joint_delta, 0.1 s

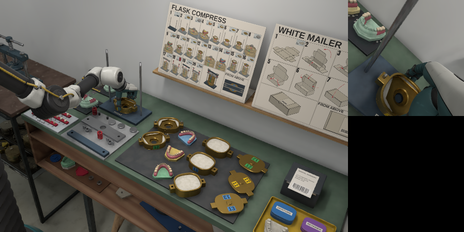R joints 17 34 64 25 -48 11, 491 -543 44, -1 0 -100, 92 -38 -1, 78, tips 15 1 125, 24 95 126, 6 93 125, -10 42 56, -22 41 51. Torso joints 452. Base. Camera -786 -794 934, 80 2 -59, 5 -100 5

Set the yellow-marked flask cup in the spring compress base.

R502497490499507496485t503548492i498475500m500476496r500500500l500500500 B500500500
